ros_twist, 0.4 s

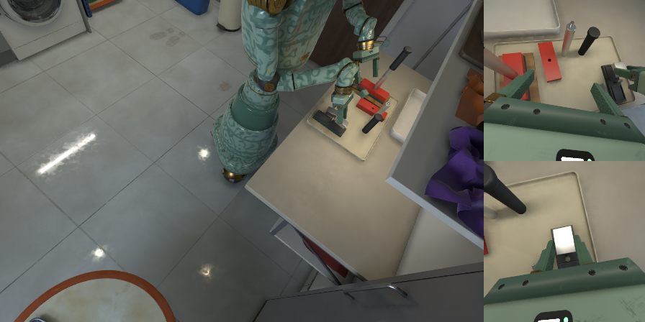R 432 -33 932, 51 -5 -86, 10 -99 11, 36. L 385 181 1007, 66 -18 -73, -26 -97 0, 110. Base. Camera 509 -954 1742, -23 46 -86, 71 68 18

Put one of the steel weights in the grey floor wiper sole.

right_twist: {linear: {x: 0.000, y: -0.002, z: -0.018}, angular: {x: -0.01, y: -0.02, z: 0.02}}
right_gripper: {position: 0.001}
left_twist: {linear: {x: 0.000, y: 0.000, z: 0.000}, angular: {x: 0.00, y: 0.00, z: 0.00}}
left_gripper: {position: 0.110}
cmd_vel: {linear: {x: 0.000, y: 0.000}, angular: {z: 0.000}}
